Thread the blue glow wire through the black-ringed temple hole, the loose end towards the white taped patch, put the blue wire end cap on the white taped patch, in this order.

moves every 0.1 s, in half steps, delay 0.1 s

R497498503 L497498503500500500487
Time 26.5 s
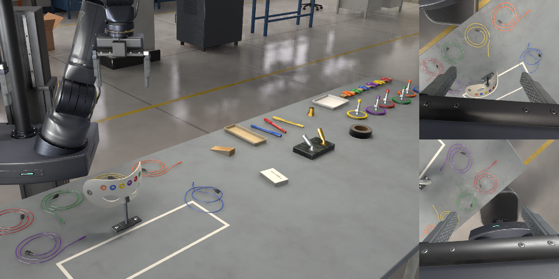C525 R375592485500600500400500493110e321548540 L447594528500600500600500507110e421543602

L501502503
L508510503498500499475
L523526502496502499500
L537542503496504501486
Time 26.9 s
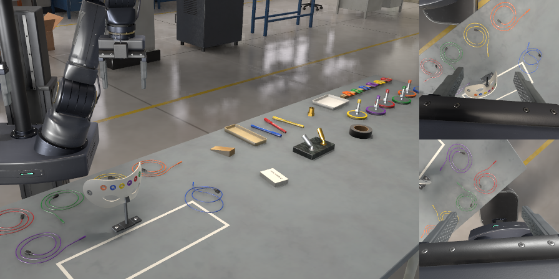C525 R375592485500600500400500493110e321548540 L449596528500600499600500507085e421543602

L552560502494504500500
L568576501492506499488
L578586503490506498500
L582592502490506498487
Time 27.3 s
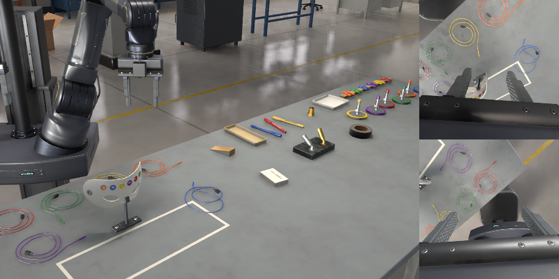C525 R375592485500600500400500493110e321548540 L461610528499600495600501503060e422542599

L584596503490506498500
L584594503490506498488
L582594502490506498500
L578596503490506498488
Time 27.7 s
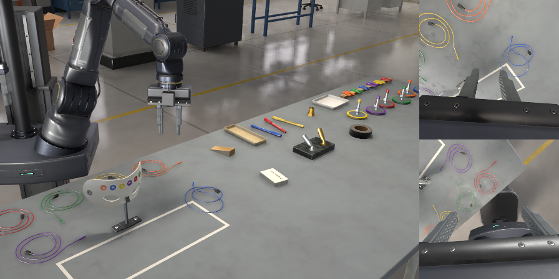C525 R375592485500600500400500493110e321548540 L479630528499599488600501499035e426542588

L565596502492506497500
L551596501494504498500
L532590501494502498500
L515582501
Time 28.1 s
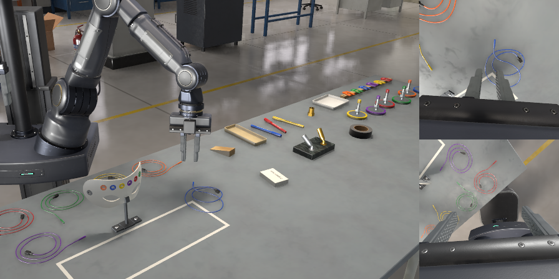C525 R375592485500600500400500493110e321548540 L491650528499599484600501495022e436546572

L500560500
L497540501
L497520501
L497506501
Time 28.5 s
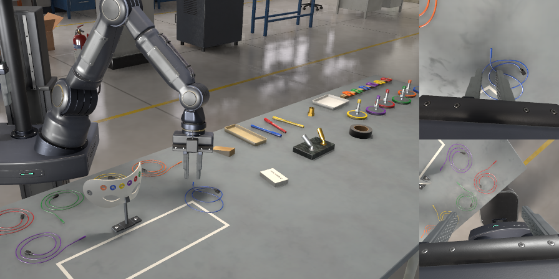C525 R375592485500600500400500493110e321548540 L492662528499599483600500495022e442550566

hold
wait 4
L497496501
hold
hold
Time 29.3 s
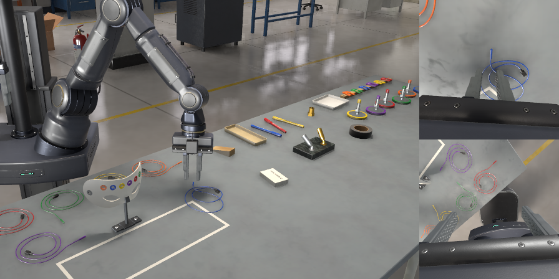C525 R375592485500600500400500493110e321548540 L492662528499598483600500495022e442551565

L499498502500500500496
L499500502498492499500
L501502503496480501500
L501506503494464500500
L503510503494454500500
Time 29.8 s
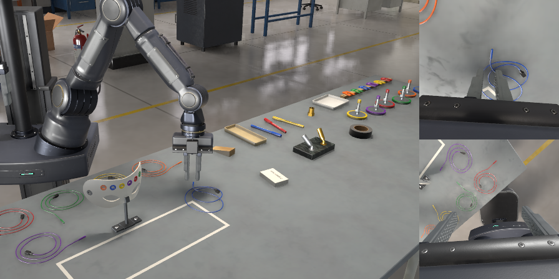C525 R375592485500600500400500493110e321548540 L492662528500598481600500501018e442551566

L501520503494464498500
L501528503496478499500
L501526503498490499500
L499518502
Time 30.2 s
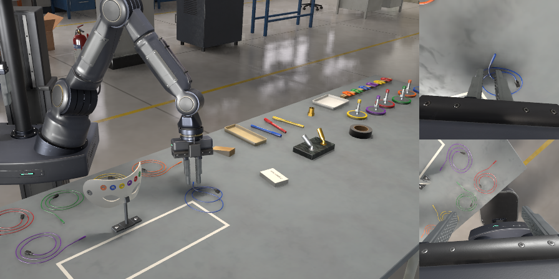C525 R375592485500600500400500493110e321548540 L493667529506597479597500526018e442551564

L497510501
L497506501500500500482
hold
hold
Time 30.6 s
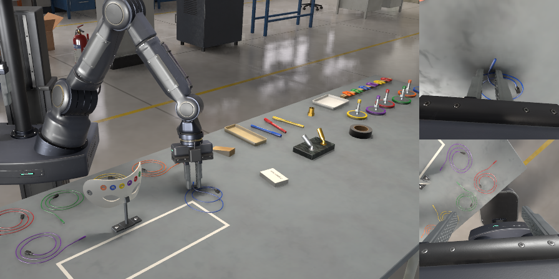C525 R375592485500600500400500493110e321548540 L494670529506597478596500528018e444553563

hold
hold
hold
hold
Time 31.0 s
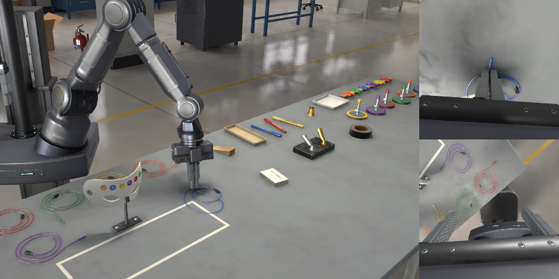C525 R375592485500600500400500493110e321548540 L494670529507597478596500528001e444553563

hold
hold
hold
L496492501
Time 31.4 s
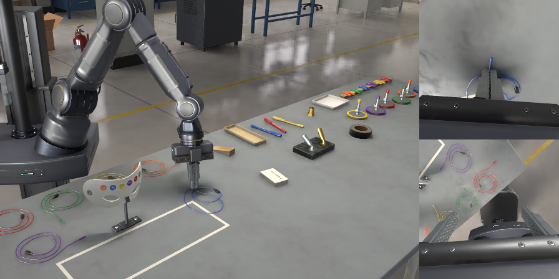C525 R375592485500600500400500493110e321548540 L494670529507597478596500528001e444553563

L493480502
L491458501500504500500
L484444498500512500500
L467444492503524499500
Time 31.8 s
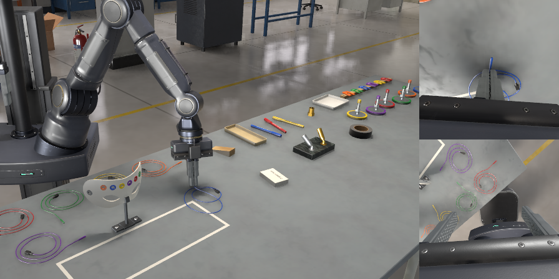C525 R375592485500600500400500493110e321548540 L493666529506597478596500527001e442551565

L451452489507534498500
L439462486509542499500
L437468486507546498500
L435470487507548498500
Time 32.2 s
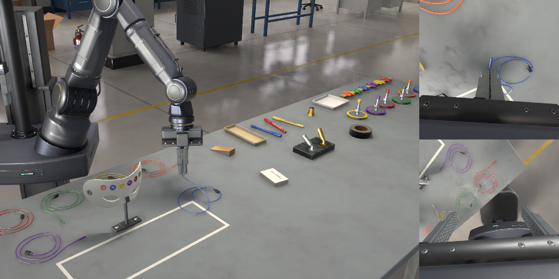C525 R375592485500600500400500493110e321548540 L484656526502598481600498505001e435546572

L435470485508548496500
L433470484510548497500
L433468484509548499500
L435468487509548499500
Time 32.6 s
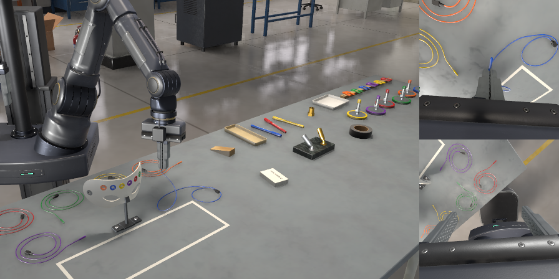C525 R375592485500600500400500493110e321548540 L471650523499599487595497470001e431543578

L435470487507548498500
L437474481507548498500
L442476477507548498500
L448482468508546496500
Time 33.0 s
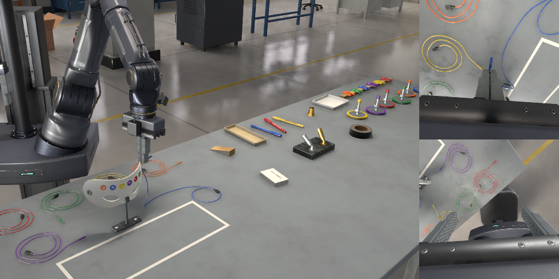C525 R375592486500600500400500493110e321548540 L458644520497600493580498439001e429543582

L454486462506546496500
L461492456504544495500
L465496455502544494500
L466498454502542494500
